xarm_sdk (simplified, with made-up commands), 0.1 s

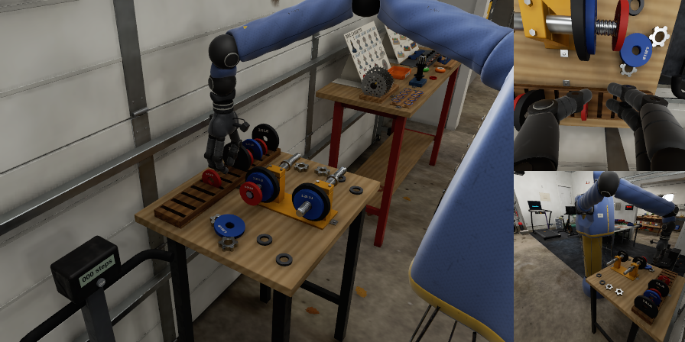R 837 18 158, -1 0 -100, -18 98 0, 25, tips 0 -24 176, 15 23 178, -15 23 178. Base. Camera -73 807 831, 61 -62 -50, -71 -70 1
arm.set_servo_cartesian([836.8, 18.3, 158.3, 179.8, -0.6, -169.6])
arm.set_gripper_position(139)
arm.move_thumb(0.0, -24.4, 176.0)
arm.move_index(15.2, 23.0, 177.9)
arm.move_middle(-15.2, 22.9, 177.5)
base.move(0.0, 0.0, 0.0)

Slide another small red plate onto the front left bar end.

arm.set_servo_cartesian([897.0, 5.8, 135.0, 179.9, 0.2, -169.6])
arm.set_gripper_position(140)
arm.move_thumb(0.0, -24.9, 175.9)
arm.move_index(15.2, 22.5, 177.8)
arm.move_middle(-15.2, 22.5, 177.5)
